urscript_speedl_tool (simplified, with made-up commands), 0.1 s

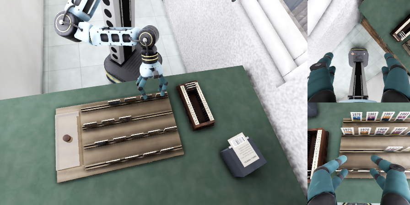R 58 654 324, 14 82 -56, -97 1 -23, 54, tips 19 -35 131, 19 35 131, -19 35 131, -19 -35 131. L 362 423 679, 0 100 0, -54 0 -84, 112, tips 19 66 131, 19 -66 131, -19 -66 131, -19 66 131. Base. Camera 759, 9 92 39, 100 -10 0

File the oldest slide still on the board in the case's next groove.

right: speedl(in_tool([-0.035, 0.027, 0.045, -0.03, -0.01, 0.07]), a=5)
right: rq_move(132)
right: set_thumb([0.000, 0.000, 0.000])
right: set_index([0.000, 0.000, 0.000])
right: set_middle([0.000, 0.000, 0.000])
right: set_ring([0.000, 0.000, 0.000])
left: speedl(in_tool([0.001, -0.003, 0.001, 0.00, 0.00, 0.00]), a=5)
left: rq_move(0)
left: set_thumb([0.000, 0.000, 0.000])
left: set_index([0.000, 0.000, 0.000])
left: set_middle([0.000, 0.000, 0.000])
left: set_ring([0.000, 0.000, 0.000])
set_base([0.000, 0.000, 0.00])
